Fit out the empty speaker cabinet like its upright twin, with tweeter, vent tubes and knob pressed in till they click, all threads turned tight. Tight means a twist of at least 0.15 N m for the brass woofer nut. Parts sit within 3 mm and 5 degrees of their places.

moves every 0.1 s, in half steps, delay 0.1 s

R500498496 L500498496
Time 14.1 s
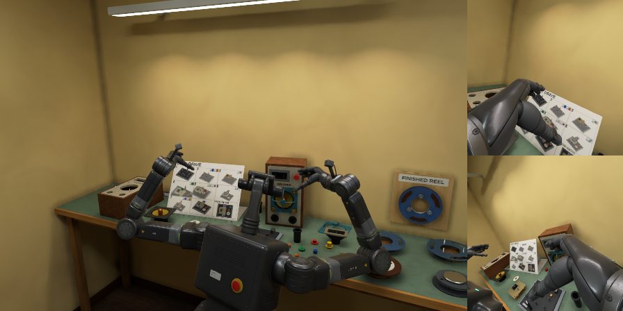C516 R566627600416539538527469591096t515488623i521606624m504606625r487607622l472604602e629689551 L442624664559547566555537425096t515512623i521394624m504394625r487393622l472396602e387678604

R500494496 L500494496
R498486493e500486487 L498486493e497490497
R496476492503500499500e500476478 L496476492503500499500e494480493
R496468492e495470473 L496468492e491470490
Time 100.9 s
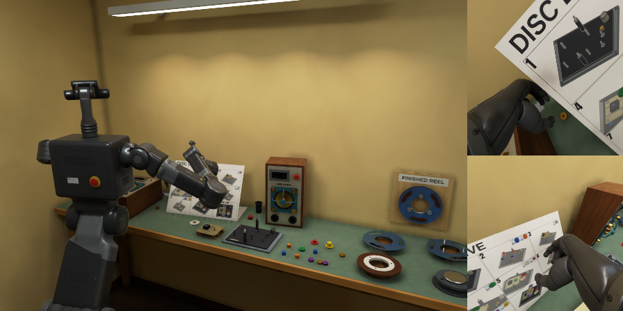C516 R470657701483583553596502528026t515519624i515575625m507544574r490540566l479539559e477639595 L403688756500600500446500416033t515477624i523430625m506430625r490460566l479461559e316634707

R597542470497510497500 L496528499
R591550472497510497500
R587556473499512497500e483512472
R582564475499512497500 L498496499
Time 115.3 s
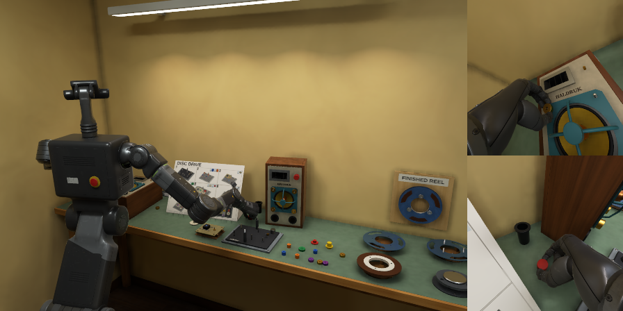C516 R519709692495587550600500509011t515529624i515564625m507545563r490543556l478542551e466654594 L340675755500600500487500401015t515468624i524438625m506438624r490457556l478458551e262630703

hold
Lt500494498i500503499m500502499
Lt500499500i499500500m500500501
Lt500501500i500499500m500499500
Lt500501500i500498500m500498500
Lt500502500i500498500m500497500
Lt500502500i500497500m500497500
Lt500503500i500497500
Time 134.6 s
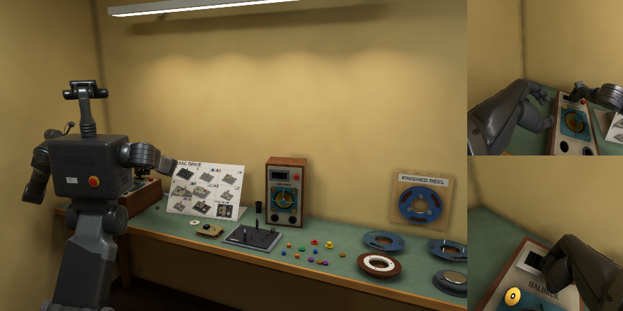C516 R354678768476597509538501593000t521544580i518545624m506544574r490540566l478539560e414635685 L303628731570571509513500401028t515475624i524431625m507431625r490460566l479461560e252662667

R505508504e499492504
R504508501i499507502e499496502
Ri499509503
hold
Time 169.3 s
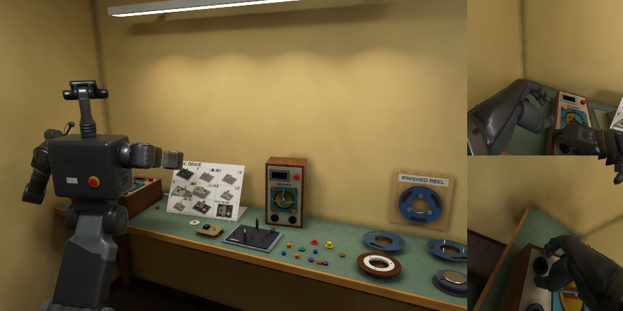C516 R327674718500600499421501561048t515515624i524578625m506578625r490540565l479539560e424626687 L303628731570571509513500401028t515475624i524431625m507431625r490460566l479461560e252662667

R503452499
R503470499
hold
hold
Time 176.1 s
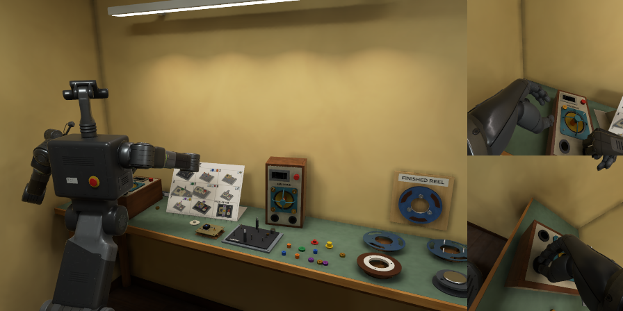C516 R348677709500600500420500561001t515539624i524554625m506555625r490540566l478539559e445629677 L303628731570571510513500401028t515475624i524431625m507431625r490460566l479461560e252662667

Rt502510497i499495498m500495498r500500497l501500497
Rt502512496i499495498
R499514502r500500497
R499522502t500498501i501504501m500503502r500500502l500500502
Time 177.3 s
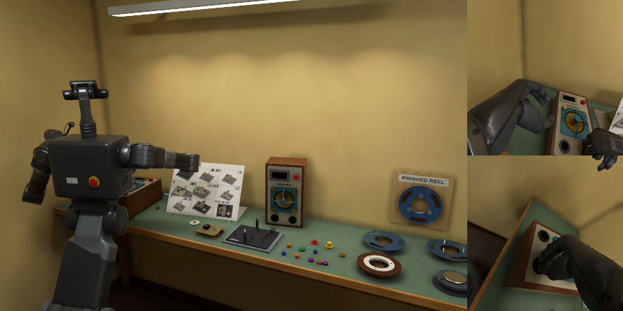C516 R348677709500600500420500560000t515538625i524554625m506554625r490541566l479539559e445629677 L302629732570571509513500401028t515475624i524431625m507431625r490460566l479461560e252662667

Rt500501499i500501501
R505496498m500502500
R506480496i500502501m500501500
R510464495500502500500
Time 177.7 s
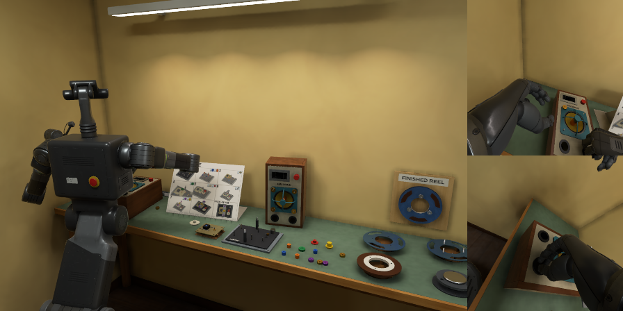C516 R348676709500600500420500560000t515539625i524554625m506554625r490541566l479539559e445629677 L303628731570571510513500401028t515475624i524431625m507431625r490460566l479461560e252662667

R522458498500510500500i500500501
R535464498500518500500t500497500i500503500m500503500
R551476502500526500500
R563484502500534500500i500502499m500502500
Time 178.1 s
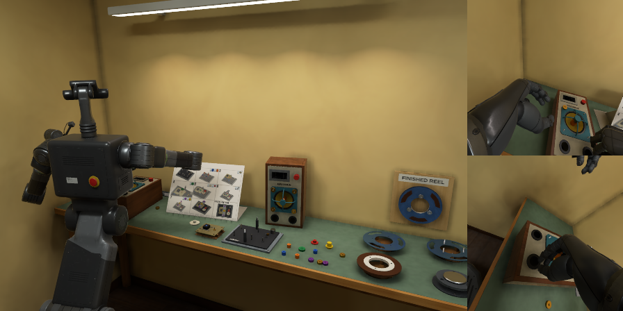C516 R355669709500600500428499569005t515537625i524557626m506557625r490541566l479539559e450626675 L303628731570571509513500401028t515475624i524431625m507431625r490460566l479461560e252662667

R568490502500536500500t500495500i500505500m500505500
R565490503500536500500t500497500i500503500m500503500e538494472
R561492502500534500500t500493500i500507500m500507500e533492474
R557492502500532500500t500498500i500502500m500502500e531494475
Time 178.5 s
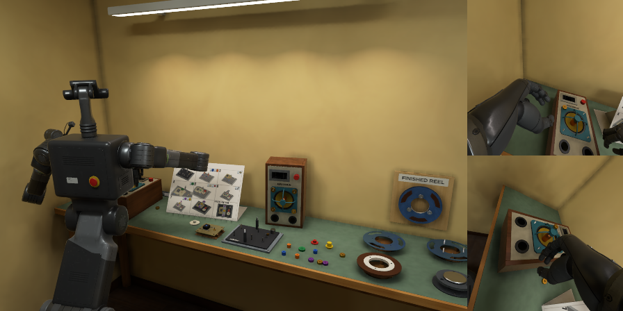C516 R367667710500600501446499584012t515533625i524560625m506560625r490541566l479539559e456626670 L303628731570571509513500401028t515475624i524431625m507431625r490460566l479461560e252662667

R546494502500526500500t500493500i500506500m500507500
R533494502500518500500i500505500
Rm500505500
R507498498
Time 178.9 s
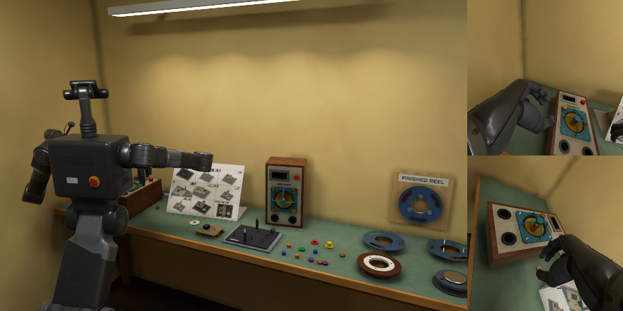C516 R375666711499600501461499592025t515527625i524567625m506567625r490541566l479539559e461625666 L303628731570571509513500401028t515475624i524431625m507431625r490460566l479461560e252662667

R501500498
Rt500499500
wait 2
B500498499
B499494498
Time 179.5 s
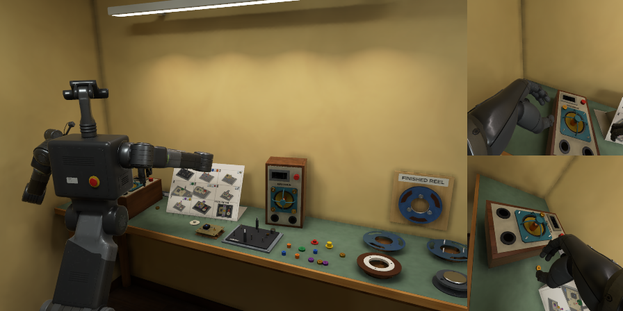C516 R375666711500600501461499592028t515525625i524568625m506568625r490541566l479539559e462625666 L303628731570571509513500401028t515475624i524431625m507431625r490460566l479461560e252662667

B498488495
B497482493
B496476490
B495470488
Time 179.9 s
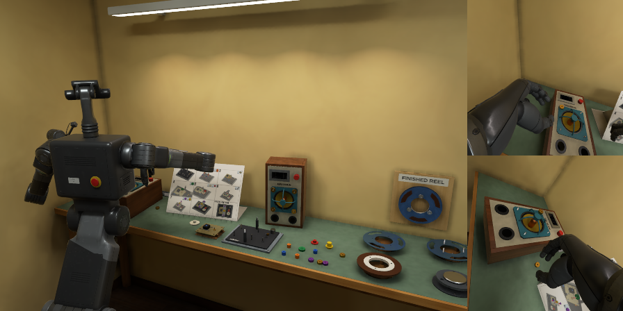C516 R380666709500600501462499593028t515525625i524568625m506568625r490541566l479539559e467625662 L308629731570571508512500401028t515475624i524431625m507431625r490460566l479461560e257662667

B494464486
B493459484
B492454482
B492450480
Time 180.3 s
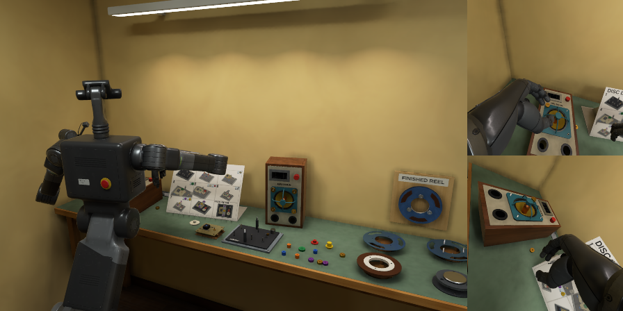C516 R398666702500600501466499594028t515525625i524568625m506568625r490541566l479539559e482625652 L326629727571571506508500400028t515475624i524431625m507431625r490460566l479461560e273662665

B491445478
B490442477
B489438476
B489435474
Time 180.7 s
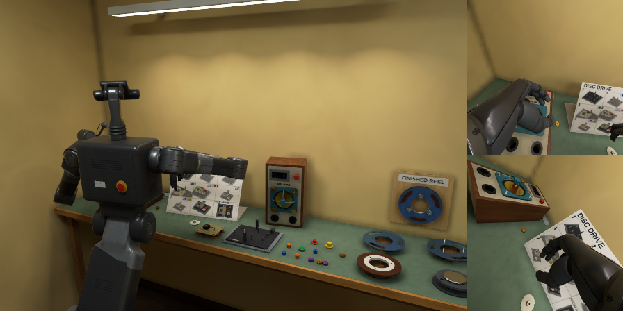C516 R425666690500600501472499596028t515525625i524568625m506568625r490541566l479539559e505625635 L355628719571571501502500400028t515475624i524431625m507431625r490460566l479461560e297662661

B488433473
B488431473
B487429472
B487429472
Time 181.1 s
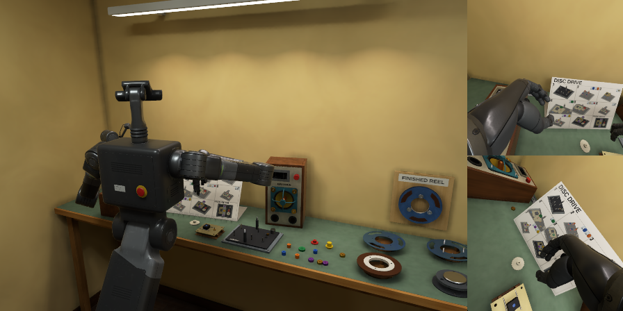C516 R457666673500600501479499598028t515525625i524568625m506568625r490541566l479539559e533625612 L389629707571571496494500400028t515475624i524431625m507431625r490460566l479461560e327662653

B487429471
B488428471
B488429472
B487428472
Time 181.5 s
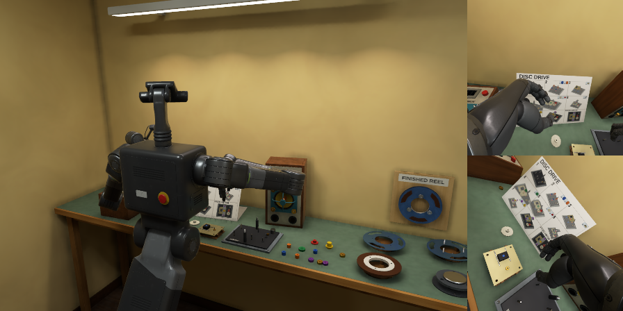C516 R493666649500600501489499599028t515525625i524568625m506568625r490541566l479539559e566625577 L429628689570571489484500401028t515475624i524431625m507431625r490460566l479461560e366662640

B487430473
B488433473
B489437475
B490440476
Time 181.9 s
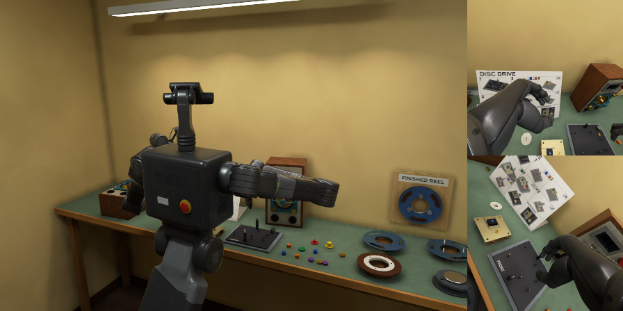C516 R523666625500600501497499600028t515525625i524568625m506568625r490541566l479539559e589625548 L463628670569571483476500403028t515475624i524431625m507431625r490460566l479461560e394662627

B490442477
B491445478
B492450480
B492455482
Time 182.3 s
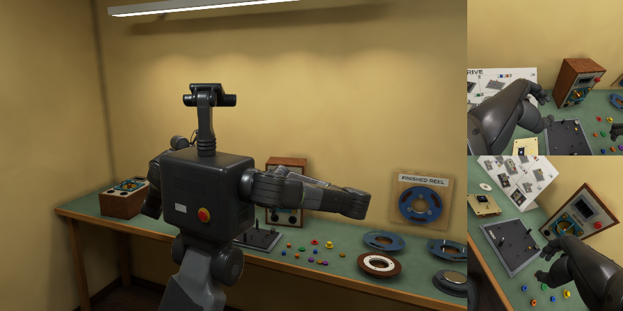C516 R543666607500600501503499600028t515525625i524568625m506568625r490541566l479539559e602625530 L485628656568571479471500404028t515475624i524431625m507431625r490460566l479461560e412662618

B493461484
B494466487
B496471489
B496477491
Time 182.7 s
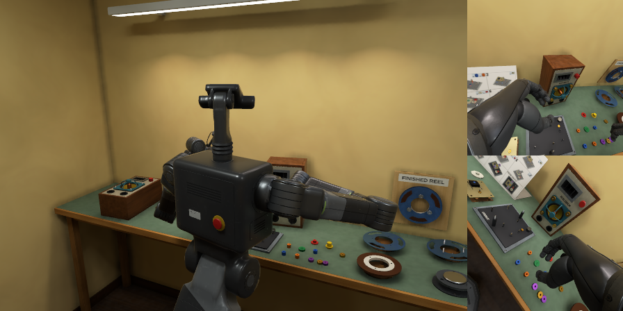C516 R558666590500600501508499600028t515525625i524568625m506568625r490541566l479539559e614625511 L503628642566571476466500406028t515475624i524431625m507431625r490460566l479461560e428662609

B497483493
B498489496
hold
hold
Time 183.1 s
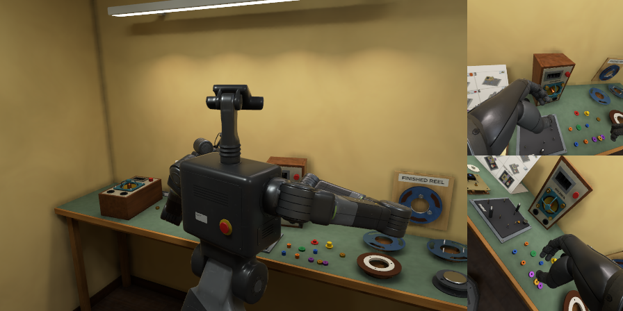C516 R565666583500600501510499600028t515525625i524568625m506568625r490541566l479539559e619625502 L511628636566571475464500407028t515475624i524431625m507431625r490460566l479461560e435662604

hold
hold
hold
hold
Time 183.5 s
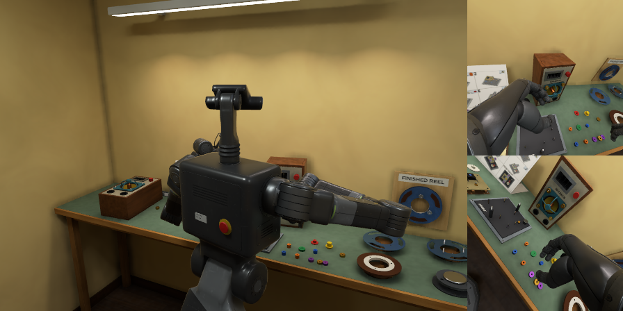C516 R564666584500600501510499600028t515525625i524568625m506568625r490541566l479539559e619625502 L510628637566571475464500407028t515475624i524431625m507431625r490460566l479461560e435662604

hold
hold
hold
R518520498500502500500i500501500
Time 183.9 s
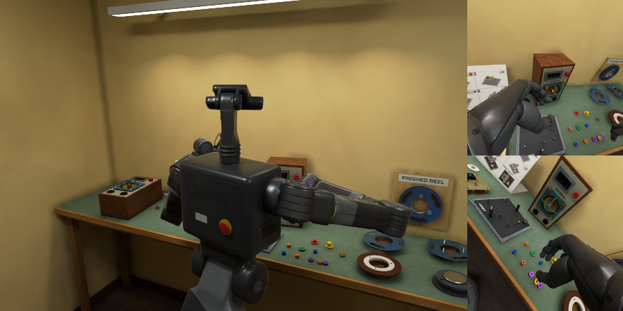C516 R565666583500600501510499600028t515525625i524568625m506568625r490541566l479539559e619625502 L511628636566571475464500407028t515475624i524431625m507431625r490460566l479461560e435662604

R537544499500504500500t500499500m500501500
R553564496500506500500i500501500
R563576496500506500500t500498500i500501500m500501500
R565580497500506500500i500501500m500501500
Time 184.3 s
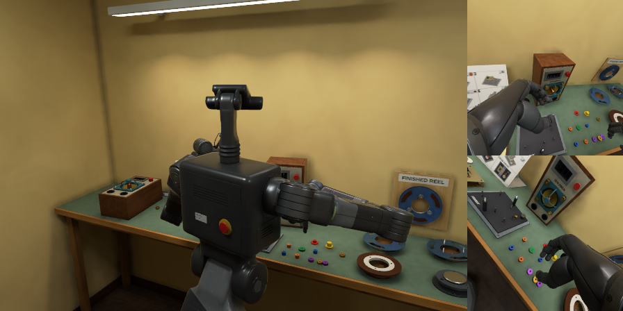C516 R571674583500600501512499599029t515525625i524569625m506569625r490541566l479539559e619628497 L511628636566571475464500407028t515475624i524431625m507431625r490460566l479461560e435662604

R563576498500506500500i500501500
R550560497e498510478
R535542498500504500500
R520520499
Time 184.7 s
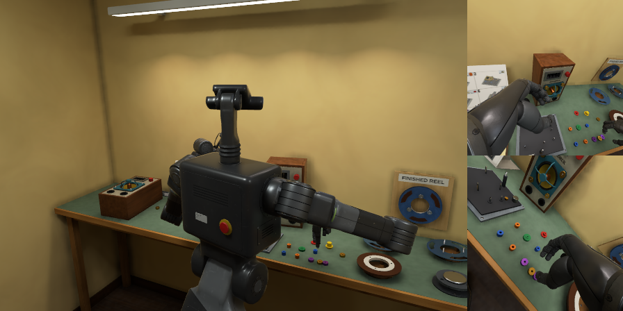C516 R584690583500600500516500599032t515523625i524570625m506570625r490541566l479539559e619632490 L511628636566571475464500407028t515475624i524431625m507431625r490460566l479461560e435662604

hold
hold
hold
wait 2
R498498499
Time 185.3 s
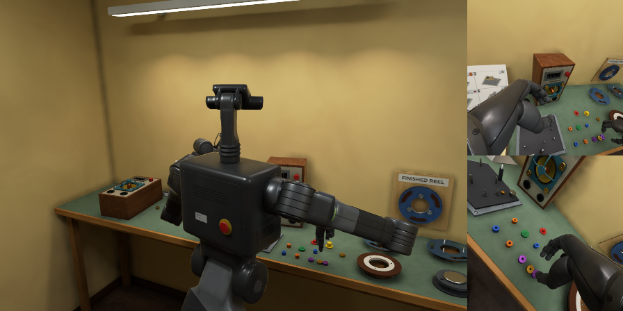C516 R586693583500600500517500599032t515523625i524570625m506570625r490541566l479539559e618633489 L511628636566571475464500407028t515475624i524431625m507431625r490460566l479461560e435662604

hold
hold
hold
R501514498
R503530499
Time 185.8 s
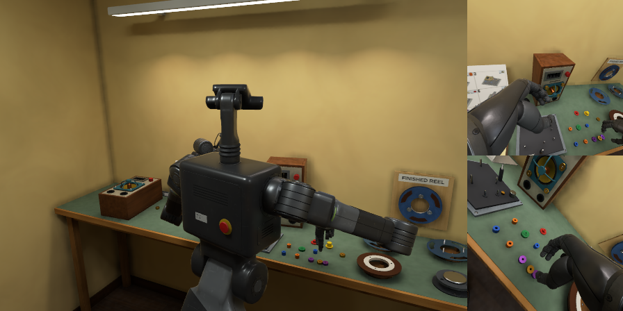C516 R586693583500600500517500599032t515523625i524570625m506570625r490541566l479539559e618633489 L511628636566571475464500407028t515475624i524431625m507431625r490460566l479461560e435662604

R501548498
R501556498
R501554498
R500544500
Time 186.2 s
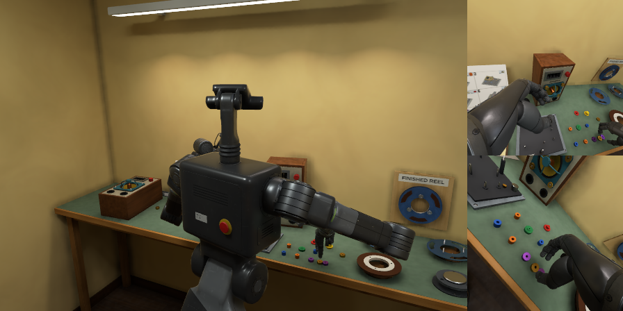C516 R586702583500600500517500599032t515523625i524570625m506570625r490541566l479539559e616637489 L511628636566571475464500407028t515475624i524431625m507431625r490460566l479461560e435662604

R501532498
R499524497
R501512498
hold
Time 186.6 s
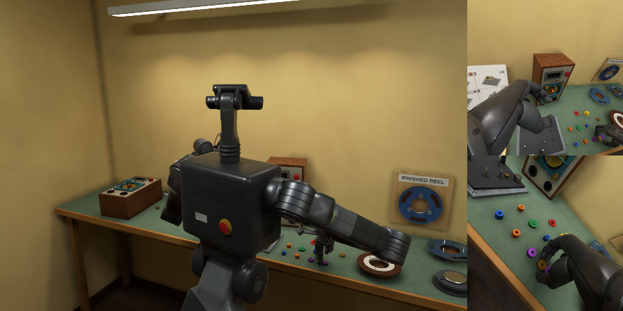C516 R586710583500600500517500599032t515523625i524570625m506570625r490541566l479539559e614641489 L511628636566571475464500407028t515475624i524431625m507431625r490460566l479461560e435662604

hold
Rt500504500i500497500m500497500
Rt500509500i500491500m500492500
Rt500503500i500499500m500499500
Rt500508498i500497499m500497499r500500498l500500499
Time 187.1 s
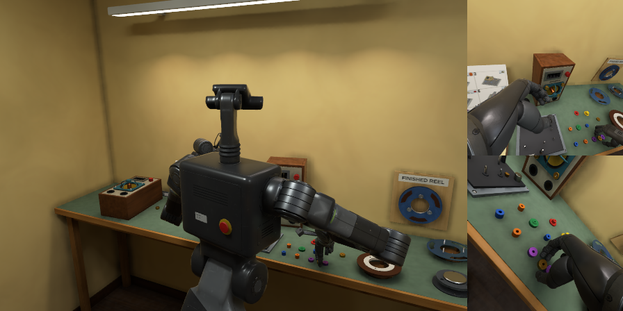C516 R586710583500600500517500599026t515526625i524567626m506567625r490541566l479539559e614641489 L511628636566571475464500407028t515475624i524431625m507431625r490460566l479461560e435662604

Rt501513496i499495498m500495498r500500497l500500497
Rt501515496i499492498m500492498l501500497
Rr500500497
Rr500500497l501501498
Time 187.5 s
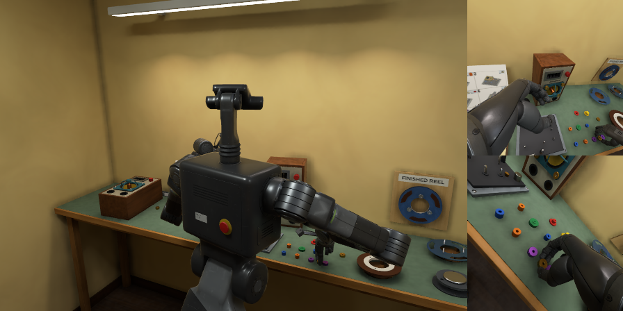C516 R586710583500600500517500599016t515533623i524564625m506564624r490540564l479540557e614641489 L511628636566571475464500407028t515475624i524431625m507431625r490460566l479461560e435662604

Rl500500498
Rr500500497l500500498
Rl500500498
Rr500501497l500501498
hold
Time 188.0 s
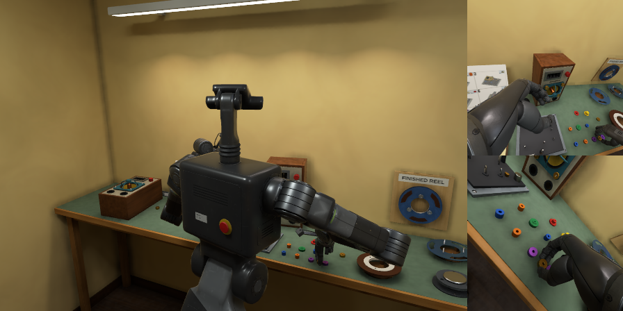C516 R586710583500600500517500599015t515533624i524563625m506563625r490540560l479540554e614641489 L511628636566571475464500407028t515475624i524431625m507431625r490460566l479461560e435662604

Rr500501497l500501498
R500498500e492518493
Re478540483
Rr500501499l500501499e468552477
R501498498501500498500e463552478
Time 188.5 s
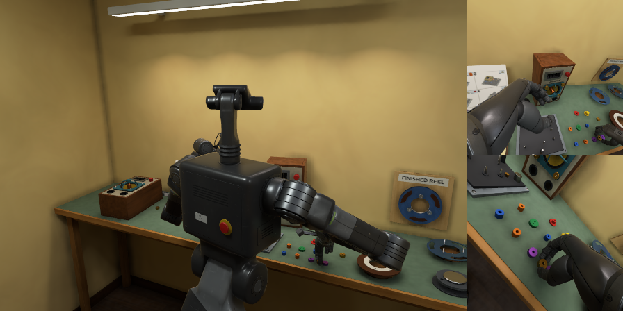C516 R586710583500600500517500599015t515533624i524563625m506563625r490541557l478541551e612645488 L511628636566571475464500407028t515475624i524431625m507431625r490460566l479461560e435662604

Re460552481
Re455554483
Re452554486
Re448552489
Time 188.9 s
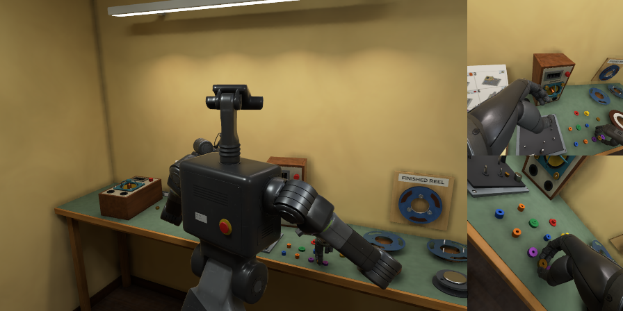C516 R586710583500600500517500599015t515533624i524563625m506563625r490542556l478542551e604656483 L511628636566571475464500407028t515475624i524431625m507431625r490460566l479461560e435662604

Re443550492
Re439548497
Re434548499
Re430546504
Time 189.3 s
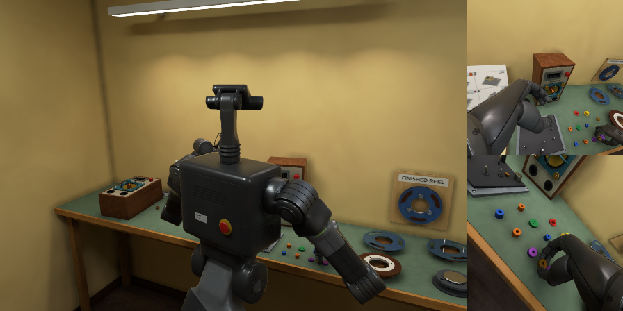C516 R586710583500600500517500599015t515533624i524563625m506563625r490542556l478542551e592667482 L511628636566571475464500407028t515475624i524431625m507431625r490460566l479461560e435662604

Re440536505
hold
hold
hold
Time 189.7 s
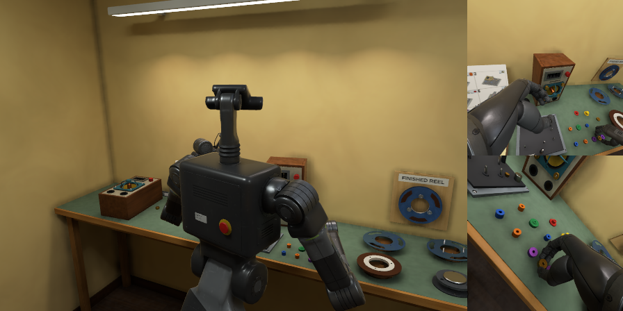C516 R586710583500600500517500599015t515533624i524563625m506563625r490542556l478542551e581674482 L511628636566571475464500407028t515475624i524431625m507431625r490460566l479461560e435662604

hold
R501478498 L523512489503504503500
R501456498 L548526480508510507500t500501500i500499500
R504438495 L571538471511516511500
